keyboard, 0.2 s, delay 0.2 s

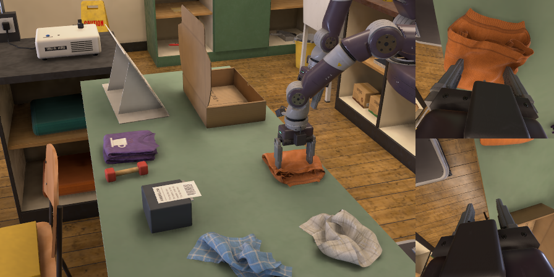R 327 692 1565, -22 97 -6, -94 -23 -26, 51. L 258 789 1345, 2 100 0, -97 2 -23, 92. Base. Camera 815, 0 47 89, 100 1 0

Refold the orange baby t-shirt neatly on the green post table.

B -14 0 0.0
